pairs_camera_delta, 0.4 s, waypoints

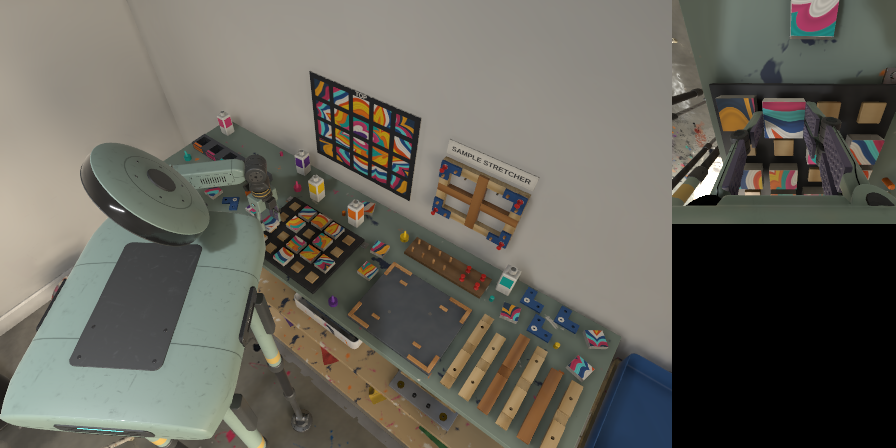R -237 -11 1462, 4 64 77, 64 -61 47, 49. Base. Camera 1162, -4 -64 -77

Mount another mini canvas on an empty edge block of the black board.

position x=+1 y=+6 z=+6 rotation rx=+0.0 ry=+0.0 rz=+0.0 grip=-8 | base forward=+0 left=+0 turn_left=+0.0
